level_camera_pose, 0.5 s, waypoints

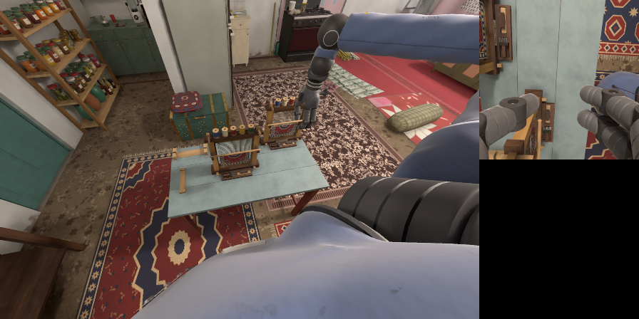R 296 526 619, 0 100 -1, 19 -1 -98, 44, tips 0 -34 177, 15 33 178, -15 33 178. Base. Head -23 53. Camera 994, 0 81 59, 100 1 0
R574631405500600499519499402044t500500500i500500500m500500500 B500500500 E500500

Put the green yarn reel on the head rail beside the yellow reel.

R579631404501600499520498402044
